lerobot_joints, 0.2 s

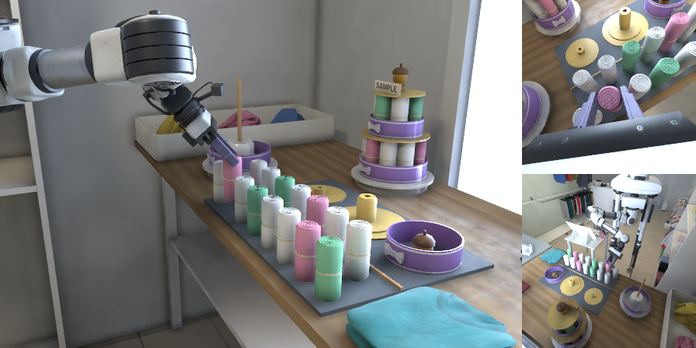R joints 69 101 -99 137 -129 87 108, 688 -101 136, 54 -39 -75, -58 -82 1, 41. Torso joints 647. Base. Camera 33 -964 449, 62 72 -31, 76 -65 0
{"j1.pos": 69.5, "j2.pos": 101.4, "j3.pos": -99.2, "j4.pos": 137.1, "j5.pos": -129.5, "j6.pos": 87.4, "j7.pos": 108.0, "grip.pos": 37, "t1.pos": 646.7, "forward.pos": 0.0, "left.pos": 0.0, "turn_left.pos": 0.0}

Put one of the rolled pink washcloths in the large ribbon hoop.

{"j1.pos": 71.6, "j2.pos": 105.9, "j3.pos": -90.5, "j4.pos": 136.9, "j5.pos": -120.4, "j6.pos": 87.9, "j7.pos": 104.5, "grip.pos": 28, "t1.pos": 645.8, "forward.pos": 0.0, "left.pos": 0.0, "turn_left.pos": 0.0}
